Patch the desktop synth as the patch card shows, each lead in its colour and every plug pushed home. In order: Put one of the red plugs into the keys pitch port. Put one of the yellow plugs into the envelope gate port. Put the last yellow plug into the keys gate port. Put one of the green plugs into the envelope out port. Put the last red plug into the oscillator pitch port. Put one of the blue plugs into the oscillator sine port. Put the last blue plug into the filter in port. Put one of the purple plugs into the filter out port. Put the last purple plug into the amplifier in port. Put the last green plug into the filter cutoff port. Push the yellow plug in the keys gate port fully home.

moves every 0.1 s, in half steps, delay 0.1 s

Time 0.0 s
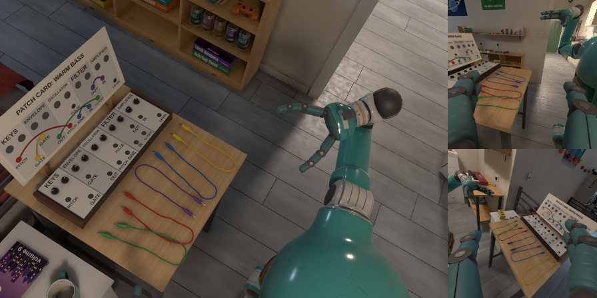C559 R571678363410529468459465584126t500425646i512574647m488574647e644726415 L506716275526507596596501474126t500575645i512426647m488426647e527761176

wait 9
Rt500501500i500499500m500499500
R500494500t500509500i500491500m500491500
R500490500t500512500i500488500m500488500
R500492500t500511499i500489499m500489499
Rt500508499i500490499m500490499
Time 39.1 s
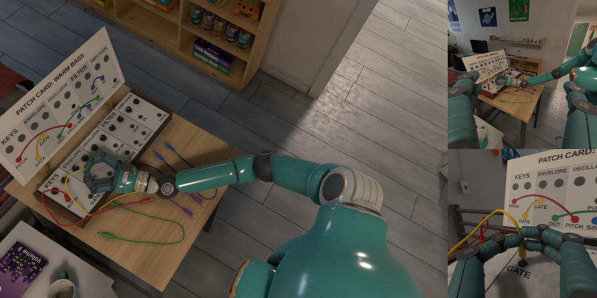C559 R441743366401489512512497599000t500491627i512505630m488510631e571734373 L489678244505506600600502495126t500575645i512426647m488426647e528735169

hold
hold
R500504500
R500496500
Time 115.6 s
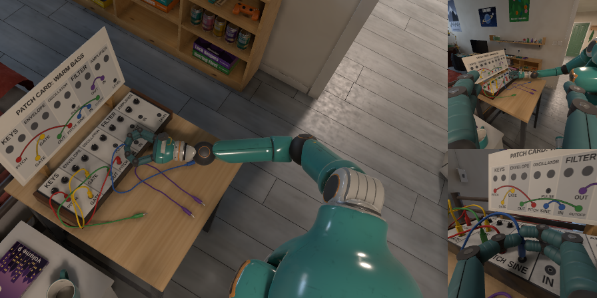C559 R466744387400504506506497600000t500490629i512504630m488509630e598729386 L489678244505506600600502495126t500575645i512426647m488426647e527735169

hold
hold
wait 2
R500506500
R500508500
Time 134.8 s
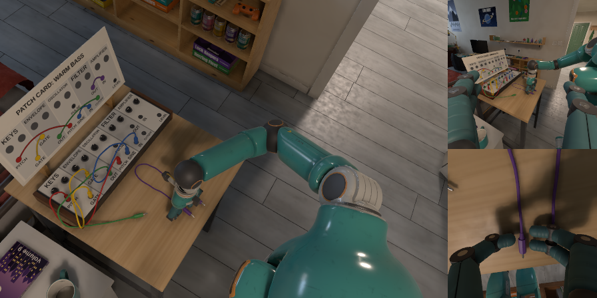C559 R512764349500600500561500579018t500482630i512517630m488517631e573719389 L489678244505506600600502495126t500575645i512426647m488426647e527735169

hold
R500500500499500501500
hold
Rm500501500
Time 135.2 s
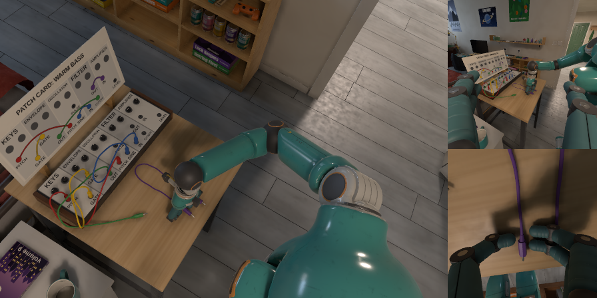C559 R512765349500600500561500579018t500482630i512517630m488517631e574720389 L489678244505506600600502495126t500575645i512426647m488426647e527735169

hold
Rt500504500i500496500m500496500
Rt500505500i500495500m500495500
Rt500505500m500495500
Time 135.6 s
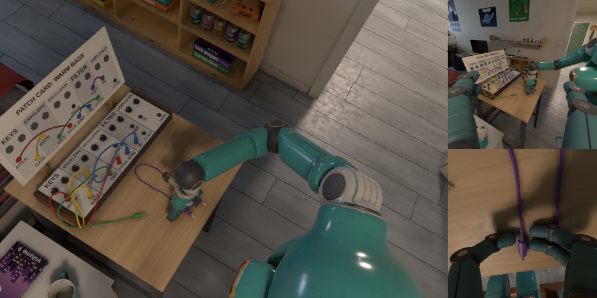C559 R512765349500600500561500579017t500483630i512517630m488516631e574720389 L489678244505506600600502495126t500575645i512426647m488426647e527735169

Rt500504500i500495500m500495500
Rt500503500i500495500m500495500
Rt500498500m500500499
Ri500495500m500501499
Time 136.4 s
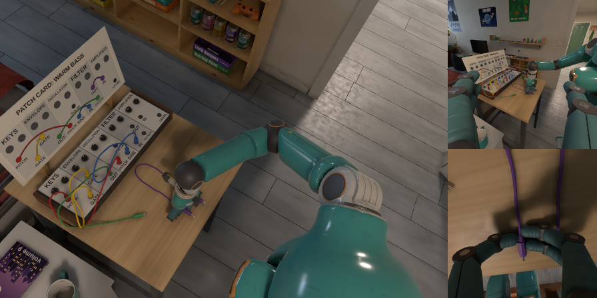C559 R512765349500600500561500579006t500485630i512506630m488512630e574720389 L489678244505506600600501495126t500575645i512426647m488426647e527735169

Rt500516490i500489493m500487493
R500498500i500489493m500487493
R499488501t500515490m500487493
R496476504t500516489i500489493m500486493
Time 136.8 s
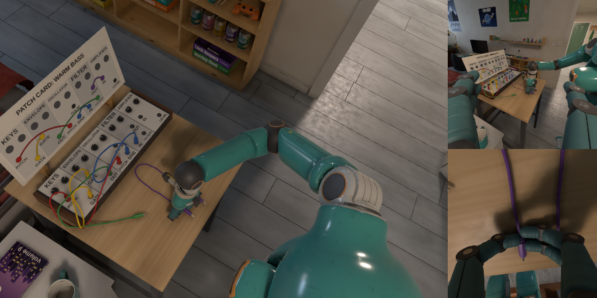C559 R512765349500600500561500579000t500490628i512505629m488510629e574720389 L489678244505506600600502495126t500575645i512426647m488426647e527735169

R493464510i500488493
R489456517501500501500m500485492
R481450529505498515500t500517488i500487492
R475450542505496532500t500517487m500484491
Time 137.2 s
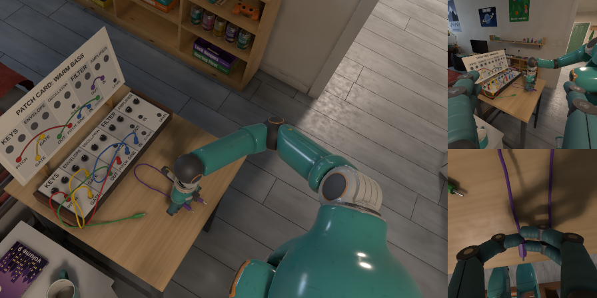C559 R511758351499600500561501579000t500490629i512504629m488510630e572717390 L489678244505506600600502495126t500575645i512426647m488426647e527735169

R469456553506492552500t500518487i500487491
R464462562508488568500
R457466572510484575500e626478529
R449468581513480575500
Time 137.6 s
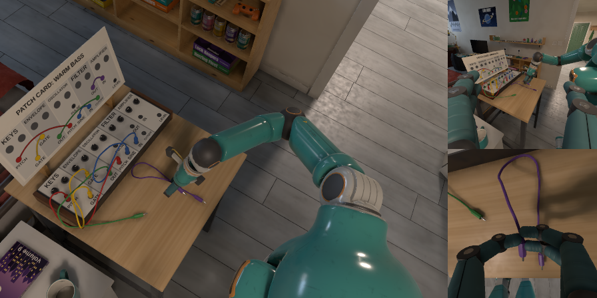C559 R503748362464593504554517583000t500490629i512504630m488510630e586712397 L489678244505506600600501495126t500575645i512426647m488426647e527735169

R445472588517476573500
R442478591518474572500
R447482587519474564500
R449488578518474557500
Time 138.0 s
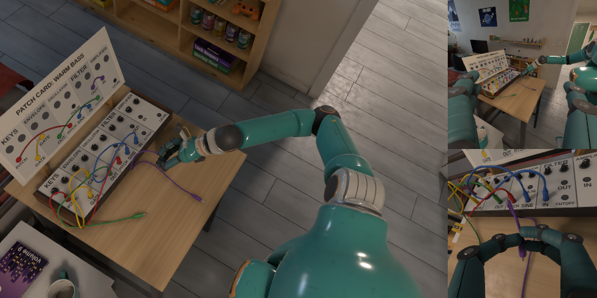C559 R491741380421561503526528592000t500491629i512504630m488510630e609710398 L489678244505506600600501495126t500575645i512426647m488426647e528735169

R453494568516474553500
R457498564517474549500
R460496561519474547500e442450528
R460496561520472543500e426472515
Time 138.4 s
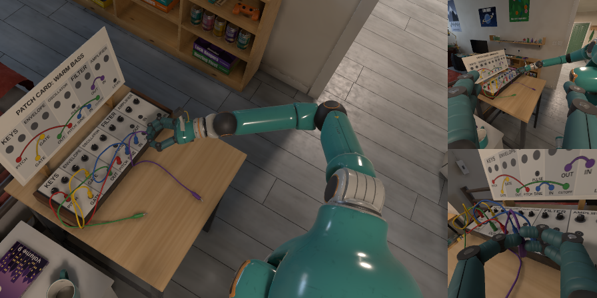C559 R480739395404527491497519598000t500491629i512504630m488510630e608703401 L489678244505506600600502495126t500575645i512426647m488426647e528735169

R461502554520470537500e414500502
R461506545514476526500
R463514537508488515500
R470514524
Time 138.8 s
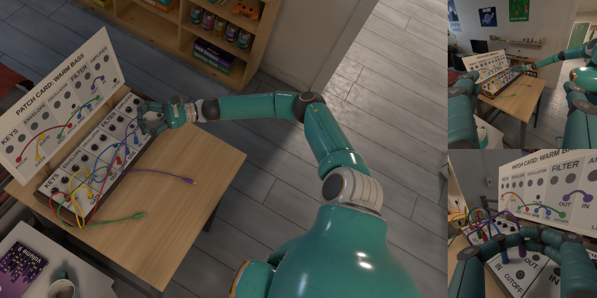C559 R472738407403503474474502597000t500491629i512504630m488510630e591701402 L489678244505507600600501495126t500575645i512426647m488426647e527735169

R481518512501500501500
R489514506500500500500
hold
R499502501
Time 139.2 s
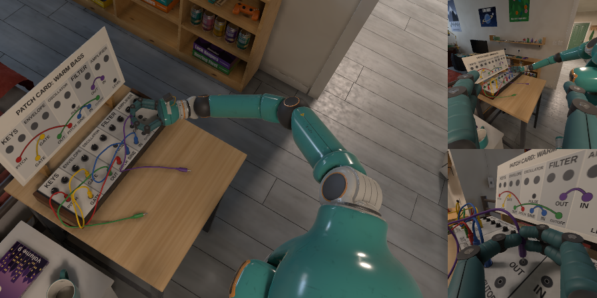C559 R467741411404500472472500596000t500491629i512504630m488510630e582705400 L489678244505506600600502495126t500575645i512426647m488426647e527735169

hold
hold
R499500499
R497502497500500497500
R497502497
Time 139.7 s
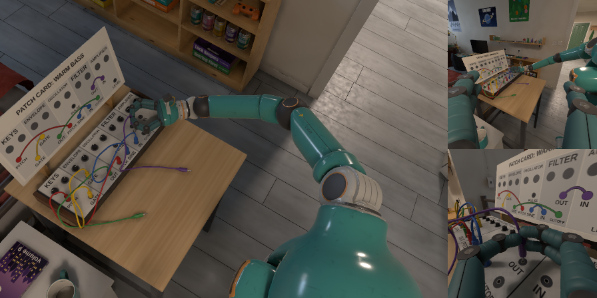C559 R467742411404500473473500596000t500491629i512504630m488510630e582705400 L489678244505506600600502495126t500575645i512426647m488426647e527735169

R499500499501500499500
R500502500
R499504501
R499506501
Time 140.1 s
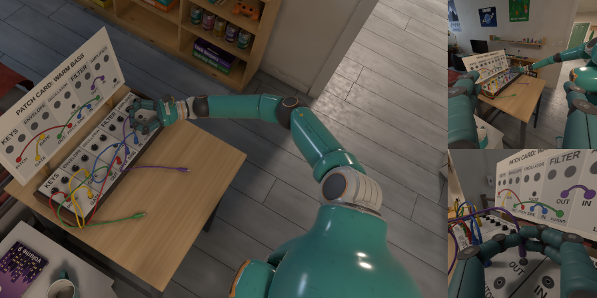C559 R466742410404502473473500596000t500491629i512504630m488510630e582705400 L489678244505506600600502495126t500575645i512426647m488426647e527735169

R500508500
R501508499
R500506500
hold
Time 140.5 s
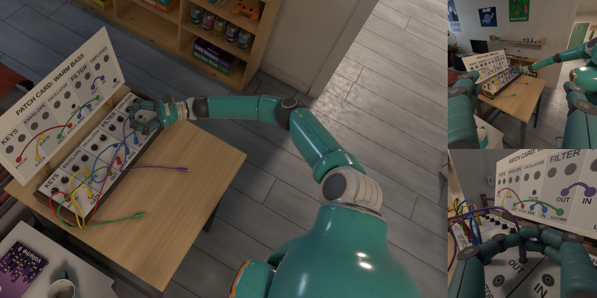C559 R466743410404502473473500596000t500491629i512504630m488510630e581705399 L489678244505506600600502495126t500575645i512426647m488426647e527735169

hold
hold
R500508500
R500512500
R500516500
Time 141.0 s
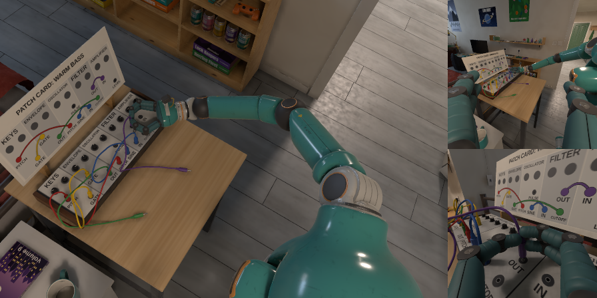C559 R466743410404502473473500596000t500491629i512504630m488510630e581706399 L489678244505506600600501495126t500575645i512426647m488426647e528735169

R501522501
R503524500
R504530501
R504538501
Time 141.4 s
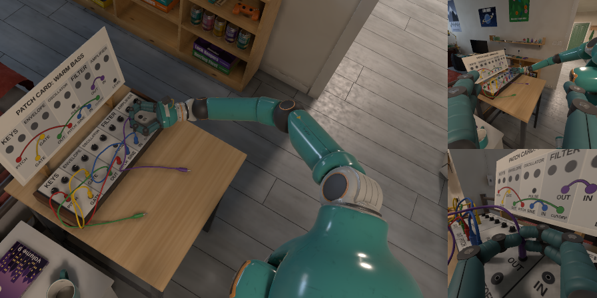C559 R466745410404501473473499596000t500491629i512504630m488510630e580707398 L489678244505506600600502495126t500575645i512426647m488426647e528735169

R504538501
R504536501
hold
R503528500
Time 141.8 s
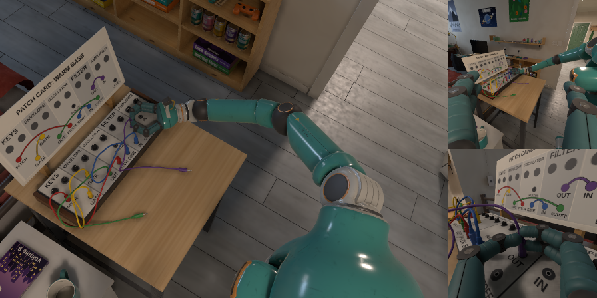C559 R466746411404500473473500596000t500491629i512504630m488510630e579708397 L490678244505506600600501495126t500575645i512426647m488426647e528735169

R503518500
R500510500
R500504500
R500502500
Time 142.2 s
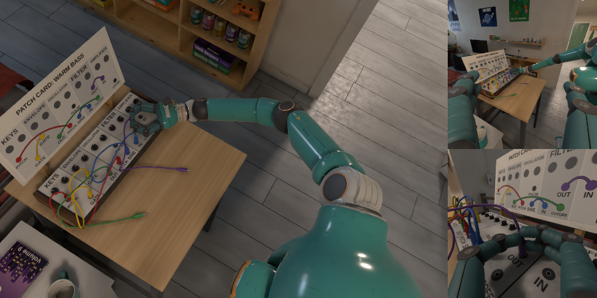C559 R466746411404501473473500596000t500491629i512504630m488510630e580707398 L489679244505506600600501495126t500575645i512426647m488426647e528735169

hold
hold
hold
hold
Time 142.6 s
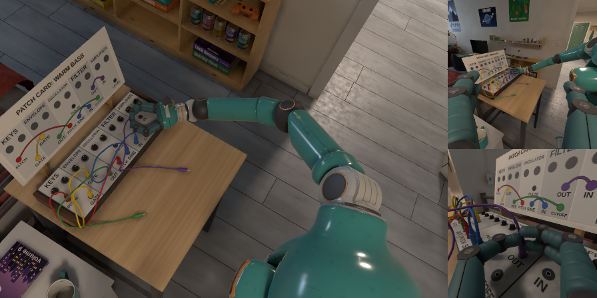C559 R466746411404502473473500596000t500491629i512504630m488510630e580707399 L489678244505506600600502495126t500575645i512426647m488426647e527735169

Rt500512491i500492494m500489494
Rt500500498i500504499m500499499
Rt500492501i500512501m500506501
Rt500491502i500512501m500508501
Rt500491501i500510501m500508500
Rt500496500i500504500m500504500
